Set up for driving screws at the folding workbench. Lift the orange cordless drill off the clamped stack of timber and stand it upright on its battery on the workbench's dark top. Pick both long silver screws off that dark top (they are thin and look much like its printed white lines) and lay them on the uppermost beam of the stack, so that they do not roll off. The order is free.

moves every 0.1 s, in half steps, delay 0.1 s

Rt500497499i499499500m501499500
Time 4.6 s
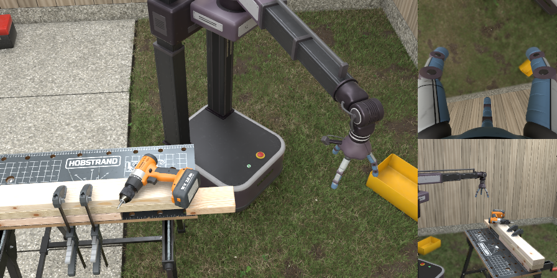C547 R606790486500600500565500576142t500418647i571541647m429541647e596728509

Rt500496498i495497501m505497501
Ri479488506m521488506
Ri479488505m521488505
Ri479488504m521488504
Ri479488501m521488501
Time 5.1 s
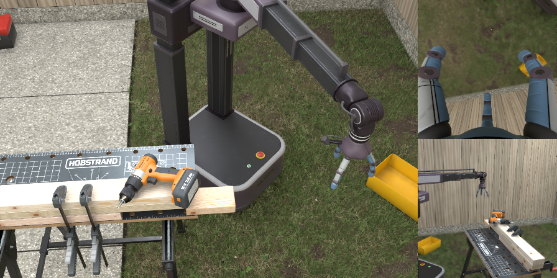C547 R606790486500600500565500576127t500414645i556532651m444532651e596728509

Ri479488499m521488499
Ri480489499m520489499
Ri483490498m517490498
Ri485491498m515491498
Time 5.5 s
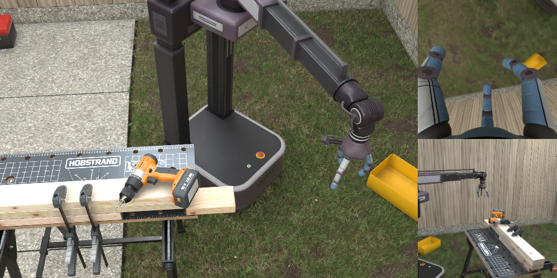C547 R606790486500600500565500576091t500414645i533519652m467519652e596728509

Rt500499500i485491497m515491497
Rt500498500i486492497m514492497
Rt500497500i487493497m513493497
Rt500498499
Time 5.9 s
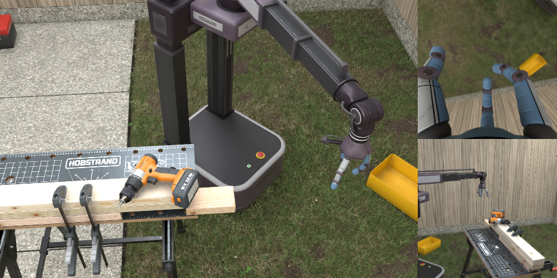C547 R606790486500600500565500576066t500413645i515509649m485509649e596728509

hold
R492500500498506500500i498499499m502499499
R481500504496516497500
R455500509493534493500
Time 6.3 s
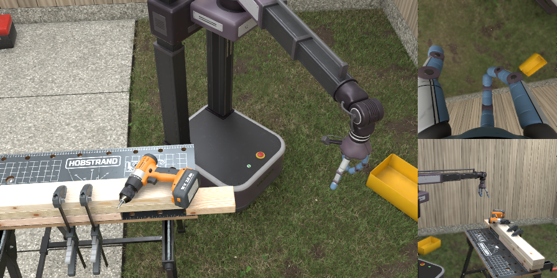C547 R606790486500600500566500575055t500411644i507504647m493504647e596728510

R428498514490556488500
R403496517490574482500
R390494520490586478500
R383492521491590474500
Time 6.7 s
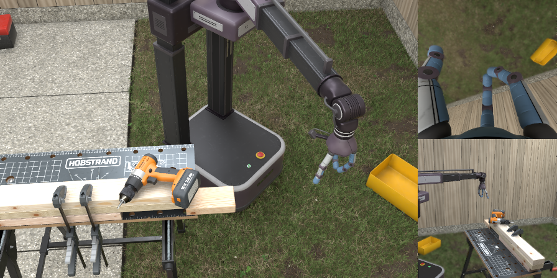C547 R595789488506600494585498552055t500411644i507504647m493504647e583728516

R381490521492592472500
R379488522494592468500
R379486522497590467500
R379484522501590464500
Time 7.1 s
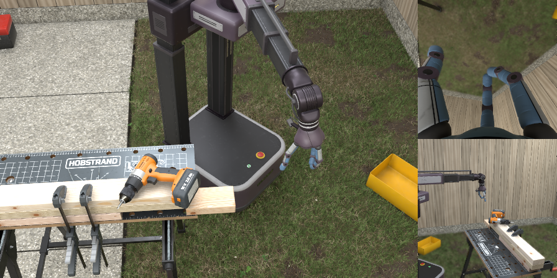C547 R574788492517597482599483499055t500411644i507504647m493504647e558728527

R379482520502590460500
R379480520505588458500
R379480522507586455500
R379478522510586451500
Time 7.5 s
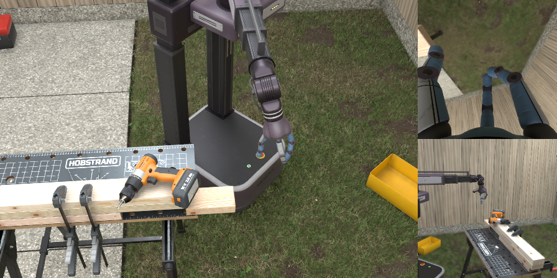C547 R553784495527592471576462448055t500411644i507504647m493504647e534728538

R377476522512584449500
R377472522515582448500
R377470522516580444500
R379468522518578442500
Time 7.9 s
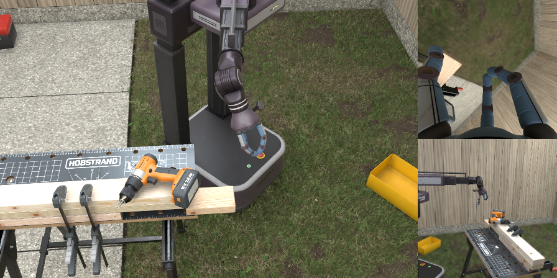C547 R528779499538583460518450415055t500411644i507504647m493504647e505728550

R379468520521576439500
R379466520523572437500
R378464520525570436500
R377462522526568434500
